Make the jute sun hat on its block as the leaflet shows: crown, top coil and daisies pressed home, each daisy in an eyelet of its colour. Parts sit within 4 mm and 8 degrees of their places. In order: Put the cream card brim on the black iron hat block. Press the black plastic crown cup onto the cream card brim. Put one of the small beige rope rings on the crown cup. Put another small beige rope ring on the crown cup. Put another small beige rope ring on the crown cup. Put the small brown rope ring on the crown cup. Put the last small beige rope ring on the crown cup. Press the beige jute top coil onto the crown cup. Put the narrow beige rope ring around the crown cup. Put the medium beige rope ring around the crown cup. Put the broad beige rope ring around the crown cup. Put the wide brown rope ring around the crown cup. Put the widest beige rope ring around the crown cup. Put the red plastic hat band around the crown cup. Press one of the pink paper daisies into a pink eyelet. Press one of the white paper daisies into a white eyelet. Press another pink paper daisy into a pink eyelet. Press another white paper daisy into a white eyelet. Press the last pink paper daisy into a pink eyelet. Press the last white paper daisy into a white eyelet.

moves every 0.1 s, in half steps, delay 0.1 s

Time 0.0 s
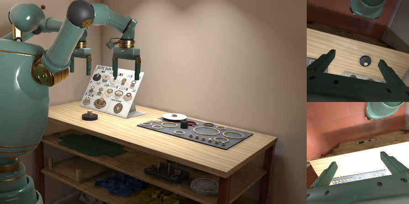C513 R473560624500600500419500559110e436496562 L409568697501600500419500559110e342511726

hold
L500500498
L501500494498498500500
R498498500 L502502488492494499500
L504504478488492498500e500502502
L505506470484488497500e500502502
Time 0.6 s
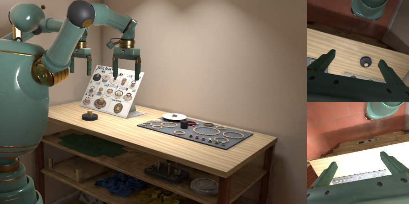C513 R473560624500600500419500559110e436496562 L409568695501600497418503557110e343512727

L507506461478484496500e501510506
L511506451472480495500e500518512
R500500500 L514502444468474496500e502518511
L514498435462470499500e502514509
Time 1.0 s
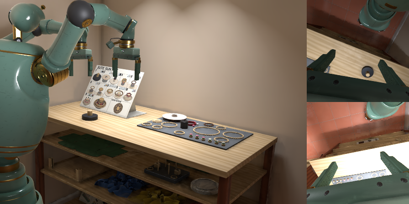C513 R473560624500600500419500559110e436496562 L412570686506598480411514544110e343515728

L515492428455466502500e502518511
L520484424450460505500e502522513
L523476421443454510500e504526513
L527464422438448515500e503530515
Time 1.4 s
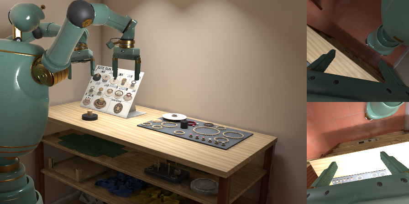C513 R473560624500600500419500559110e436496562 L416568670513586451403521512110e344519730

L530454424433444522500e501532516
L535444431427440529500e501532514
L543434443422438538500e499534514
L548428460416436548500e501538516
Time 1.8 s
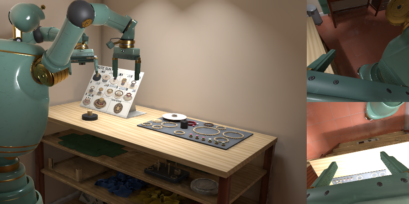C513 R473560624500600500419500559110e436496562 L423557655527557423407496464110e345525733

L555428478411434555500e499542518
L561432499407434562500e499542516
L565444520404436570500e501546514
L570460541398438577500e499544514
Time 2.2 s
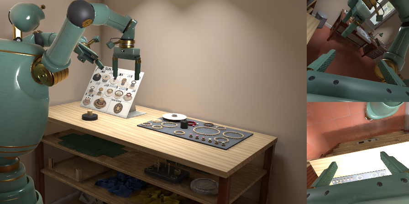C513 R473560624500600500419500559110e436496562 L436543652552519416446431451110e345533735

L568482559396440580500
L564508571395440584500
L555534577395440586500
L542562579394442588500e499546508
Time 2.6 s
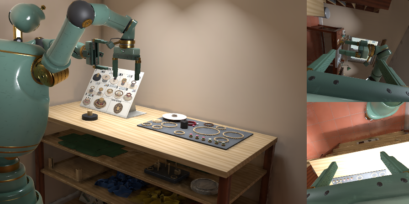C513 R473560624500600500419500559110e436496562 L450541665580502440513402513110e345542738

L525588572396442589500e499542506
L508604554402444588500e502534502
L490604543413444586500
L476588544426442580500
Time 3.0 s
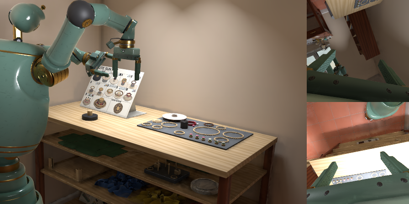C513 R473560624500600500419500559110e436496562 L454561679591525468540461583110e345549738

L464568550441440575500e498482500
L456552553457442567500e501468496
L452538550468446561500e503464494
L449526544477450557500e506460491
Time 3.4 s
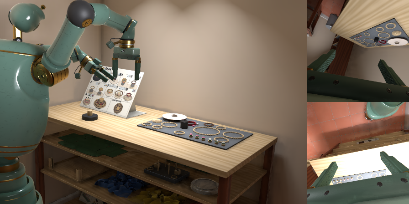C513 R473560624500600500419500559110e436496562 L446575689578562488504514599110e345544738

L445516535482456556500e506458489
L440506526486462552500e506458487
L436498517489468547500e506462487
L437492511492470543500e504468489
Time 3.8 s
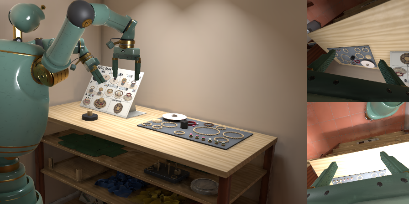C513 R473560624500600500419500559110e436496562 L434578696551586499466521592110e346536736

L440486507493474539500e506470487
L445482502495478538500e505468487
L449478501496482534500e506474487
L453478500497486528500e502476490
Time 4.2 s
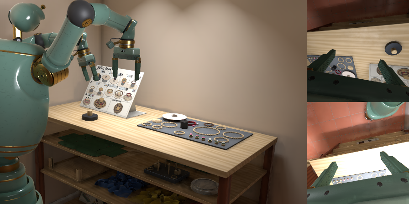C513 R473560624500600500419500559110e436496562 L421575697525597501444513582110e346531734

L458478498498490524500e502476490
L464478497498492522500e503480492
L470480497499492518500e504486491
L476482498499494514500e503490492
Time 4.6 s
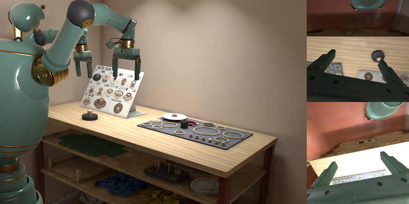C513 R473560624500600500419500559110e436496562 L413571697508600500436505577110e346527733

L482484499500496510500e503488492
L486490499501498508500e503492494
L492494501
L496496499500500502500
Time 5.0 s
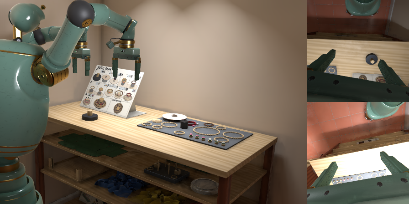C513 R473560624500600500419500559110e436496562 L409568697501600500434500575110e346525732

L498498500
hold
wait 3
B501499499
B503496496
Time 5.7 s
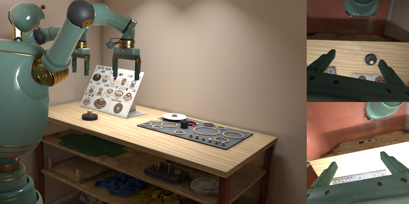C513 R473560624500600500419500559110e436496562 L409568697500600500434500575110e347525732

B505492493
B507489490
B509486486
B511482483
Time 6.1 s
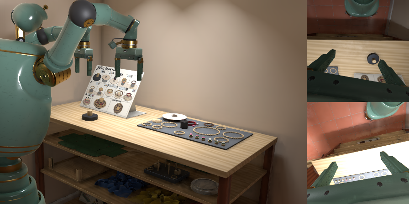C513 R478560619500600500421500562110e440496558 L417568694500600500437500577110e355525731

B514478480
B516475477
B517472474
B519469471
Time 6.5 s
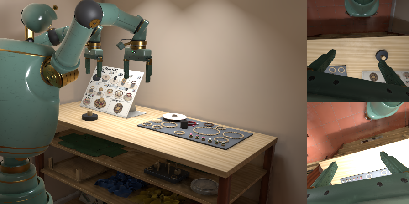C513 R489560611500600500425500566110e448496550 L432568689500600500441500581110e375525729

B521467469
B522464467
B523462464
B525460462
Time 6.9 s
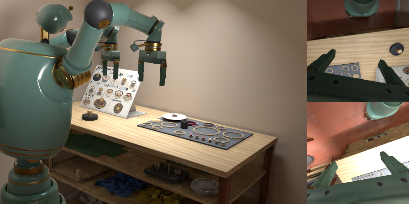C513 R504560595500600500432500573110e458496538 L455568678500600500449500586110e404525723

B526458461
B527456460
B527455459
B527455458
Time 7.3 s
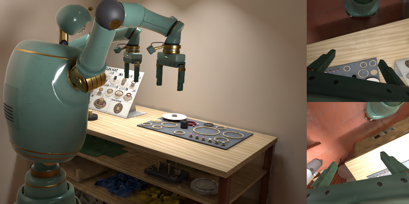C513 R522560573500600500441500581110e469496522 L483568661500600500460500592110e438525711

B528454457
B529453457
B528454457
B528454457
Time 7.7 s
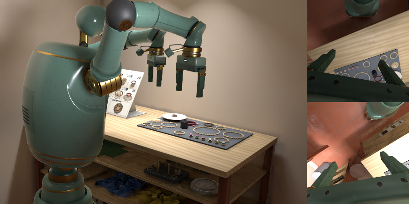C513 R537560547500600500452500588110e478496503 L510568640500600500472500596110e472525695

B528454458
B527456459
B526457460
B525458461
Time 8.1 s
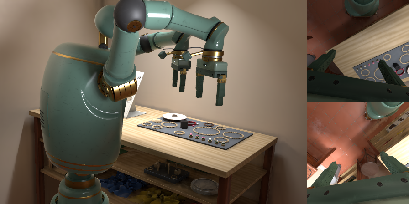C513 R549560519500600500463500593110e485496484 L534568615500600500485500599110e503525675

B524460463
B523462465
B522464467
B521467469
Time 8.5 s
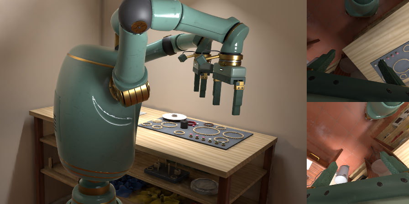C513 R556560495500600500474500596110e489496467 L552568591500600500496500600110e527525655

B519470472
B517473475
B515476477
B514479480
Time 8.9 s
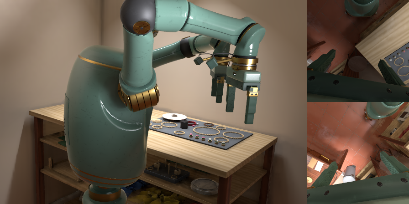C513 R560560476500600500482500598110e491496454 L564568572500600500504500600110e544525639

B512482484
B509486487
B507489490
B504493493
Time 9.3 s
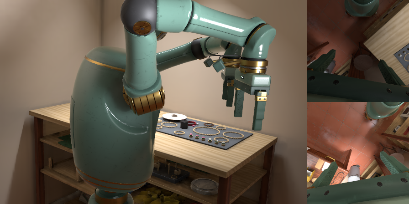C513 R562560465500600500486500599110e491496448 L570568561500600500509500600110e552525630

B502497497
hold
hold
hold
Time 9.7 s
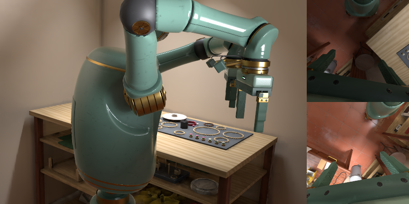C513 R562560463500600500487500599110e491496447 L571568559500600500509500600110e553525629

hold
R500502500 L500502500e498494498
R502514502e503510505 L500514502e491480502
R502530500e504524509 L502530500e487478502
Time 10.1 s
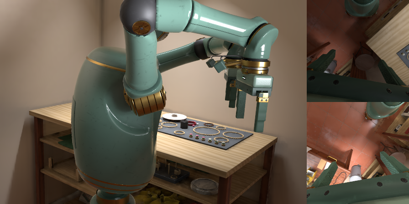C513 R562561463500600500487500599110e492496447 L571569559500600500509500600110e552523629

R500544500500500502500e503540505 L502544500500500502500e492492501
R500548500e502550498 L502550500e496506501
R500546500e501554494 L500546502e500512502
R498538500e497552495 L496536501e498512500
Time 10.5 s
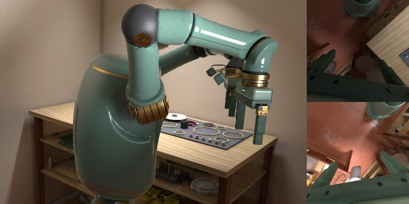C513 R563571463499600500487500599110e492507447 L572579560499600500509500600110e551524629

R496522499500500498500e492542501 L496520499500500498500e496506499
R496506499e492520501 L496504499e494496499
Le494492499
R496498501
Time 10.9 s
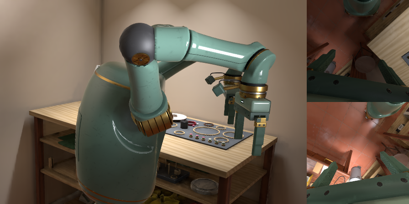C513 R562574463501600500487500599110e491512447 L571582559500600500510500600110e550524629

hold
hold
R500500500 L495510538500500500460
L488520577500500500460
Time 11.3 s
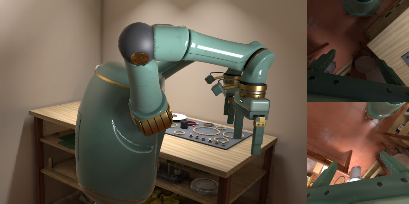C513 R562575463500600500487500599110e491512447 L571583560500600500510500600110e550524632

L485526601500500500460
L484528607500500500486
L484528609
L484528609
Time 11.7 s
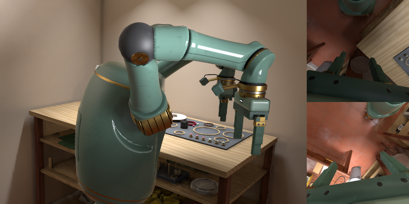C513 R562575463500600500487500599110e491512447 L568588582501600499509501600060e545528654

L484528611
L484528611
L484526611
L482528609
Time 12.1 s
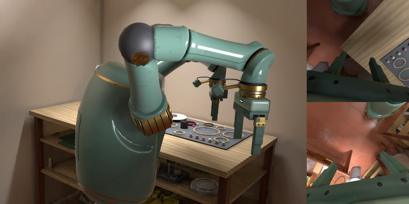C513 R562575463500600500487500599110e491512447 L565594605500600499509501600060e534536674

L484528609
L484528611
L484526611
L482526610
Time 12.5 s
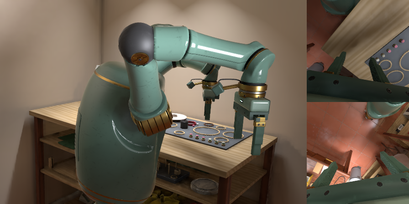C513 R562575463500600500487500599110e491512447 L561601629500600499509501600060e517546690

L482526610
L484526611
L484526611
L484524611
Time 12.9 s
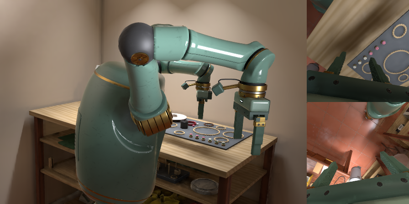C513 R562575463500600500487500599110e491512447 L557607656500600499509501600060e498558698

L482524610
L482524610
L482522610
L481522612
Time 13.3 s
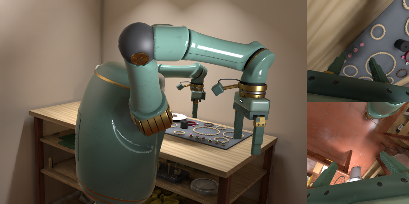C513 R562575463500600500487500599110e491512447 L554611676500600499509501600060e484566700

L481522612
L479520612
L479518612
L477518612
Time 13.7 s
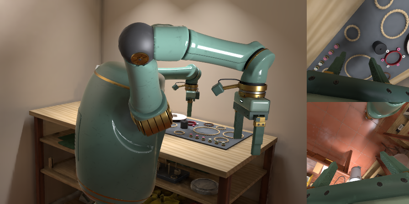C513 R562575463500600500487500599110e491512447 L550616700500600499509501600060e477569699

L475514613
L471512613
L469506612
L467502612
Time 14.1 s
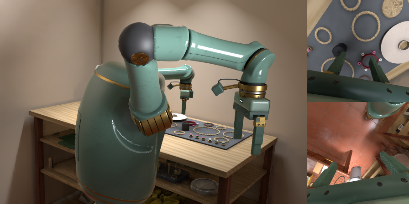C513 R562575463500600500487500599110e491512447 L544619724500600499509501600060e477569699

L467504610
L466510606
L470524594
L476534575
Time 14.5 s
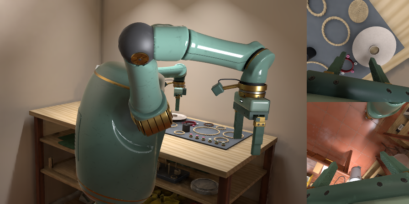C513 R562575463500600500487500599110e491512447 L537621747500600499509501600060e484567700

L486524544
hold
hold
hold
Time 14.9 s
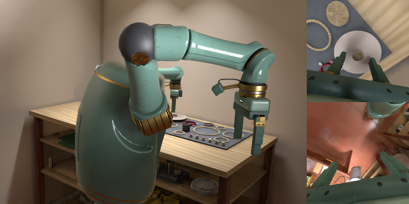C513 R562575463500600500487500599110e491512447 L534626754500600499509501600060e487567700

Re503518482 L510514502
L516528501502500498500
L512536500
L502536500
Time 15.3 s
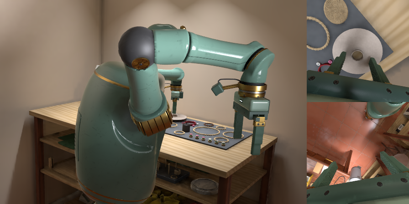C513 R562575463500600500487500599110e491514445 L537630755500600501509499600060e490568700

L498524502
L500506500
hold
L500498500500500500460
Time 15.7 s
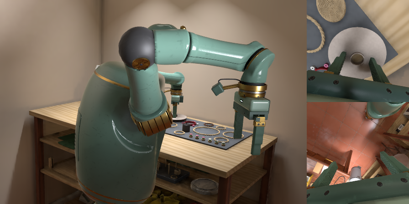C513 R562575463500600500487500599110e491514445 L537634755500600501509499600060e490568700

L498500500500500500460
L500500500500500500460
L500498500500500500490
L500498500500500500490
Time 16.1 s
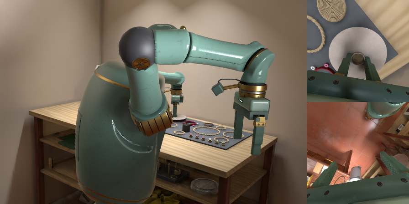C513 R562575463500600500487500599110e491514445 L537634755500600501509499600033e490568700

L498498500500500500490
hold
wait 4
L500466500
L497436495
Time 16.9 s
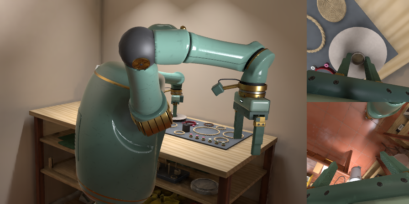C513 R562575463500600500487500599110e491514445 L537631755500600501509499600033e490568700

L470438476
L439456454
L421476443
L416490438e390528480
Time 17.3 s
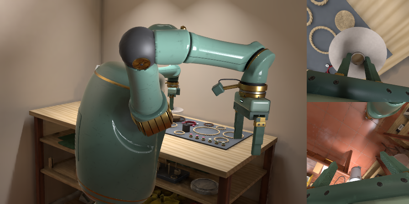C513 R562575463500600500487500599110e492514445 L526621747501600502509498600033e471570698

L412498439e400530471
L409500444e401526461
L402500456e412520459
L398500469e417514454
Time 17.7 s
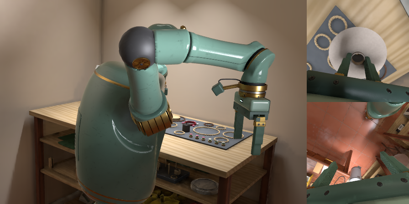C513 R562575463500600500487500599110e492514445 L507621735501600502509498600033e450576691

L394500480e427514454
L392500488e434516451
L393500496e445514455
L394498503e453514457
